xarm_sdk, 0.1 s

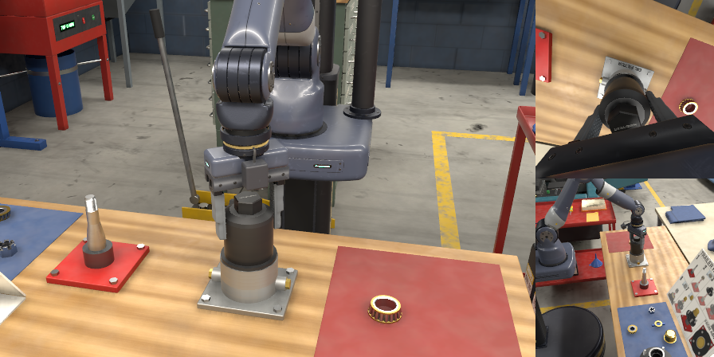R 546 17 119, 0 1 -100, -53 85 1, 73. Base. Camera 1257 191 540, -89 -18 -43, -20 98 0
arm.set_servo_cartesian([545.6, 17.4, 118.6, 179.5, 0.3, -147.8])
arm.set_gripper_position(567)
base.move(0.0, 0.0, 0.0)

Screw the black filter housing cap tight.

arm.set_servo_cartesian([545.5, 17.8, 119.8, 180.6, 0.4, -148.2])
arm.set_gripper_position(683)
base.move(0.0, 0.3, 0.0)
